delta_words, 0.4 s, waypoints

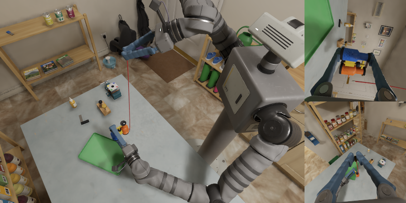R -78 389 492, -87 50 3, 4 0 100, 8. L -178 854 425, -60 6 80, -3 -100 5, 91. Camera 1003, 2 80 60, 100 -2 0

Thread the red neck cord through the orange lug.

R right 0 open 1 L right 3 away 20 tipaway 3 cw 1 tipleft 2 close 9
